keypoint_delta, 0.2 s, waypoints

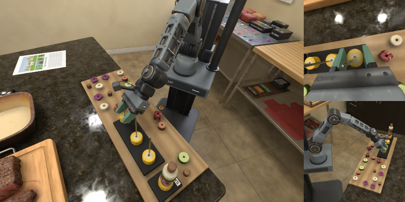R -86 453 338, -59 70 -40, -56 0 83, 43. Base. Camera 552, 4 74 68, 100 -5 0

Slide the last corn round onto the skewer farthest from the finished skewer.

R501530501496498502501498494 B500500500
